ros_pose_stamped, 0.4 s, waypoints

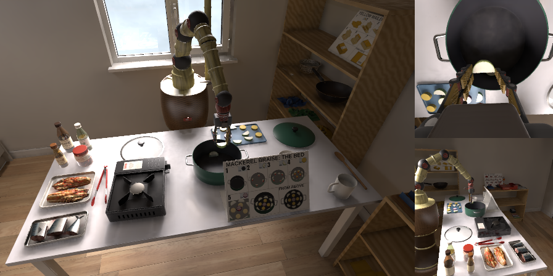R 612 160 164, -1 0 -100, 2 -100 0, 56. Base. Camera 1608 -87 1022, -76 13 -63, 17 99 -1
pose: {position: {x: 0.6121, y: 0.1604, z: 0.1637}, orientation: {x: 1.000, y: 0.008, z: -0.005, w: 0.001}}
gripper: {position: 0.0564}
base: {forward: 0.0000, left: 0.0000, turn_left: 0.000}

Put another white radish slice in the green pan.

pose: {position: {x: 0.7617, y: 0.1245, z: 0.1525}, orientation: {x: 1.000, y: -0.002, z: 0.000, w: 0.002}}
gripper: {position: 0.0530}
base: {forward: 0.0000, left: -0.0002, turn_left: 0.000}
